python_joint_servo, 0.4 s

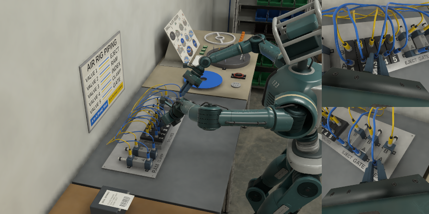R joints 91 58 -108 84 113 -34 -32, 596 -281 82, 49 46 -75, 69 -72 1, 12. L joints 96 24 -115 88 59 -38 60, 614 44 83, 60 -29 -75, -43 -90 0, 12. Torso joints 413. Base. Camera 146 1530 1129, 26 -81 -52, -96 -29 -2
right.servo_j([1.590, 1.015, -1.894, 1.472, 1.980, -0.595, -0.555])
right.gripper.move(0.012)
left.servo_j([1.678, 0.417, -2.011, 1.531, 1.031, -0.670, 1.045])
left.gripper.move(0.012)
torso.move(0.413)
base.move(0.000, 0.000, 0.000)

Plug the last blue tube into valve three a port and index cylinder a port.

right.servo_j([1.597, 1.011, -1.898, 1.468, 1.977, -0.619, -0.541])
right.gripper.move(0.027)
left.servo_j([1.687, 0.412, -2.013, 1.529, 1.075, -0.686, 1.014])
left.gripper.move(0.027)
